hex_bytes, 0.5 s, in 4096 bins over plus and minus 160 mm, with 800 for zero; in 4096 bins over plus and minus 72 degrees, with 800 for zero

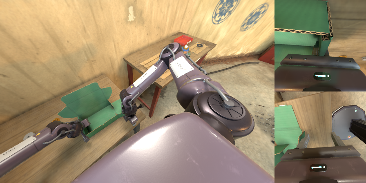R -50 667 245, -4 100 6, 60 7 -79, 78. L -394 684 213, -30 87 39, -79 0 -61, 9. Base. Head -38 53. Camera 708, 0 80 61, 100 0 0

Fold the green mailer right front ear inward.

7914898DD8008008004AF7FF7FC800800800800ED1800800800800800
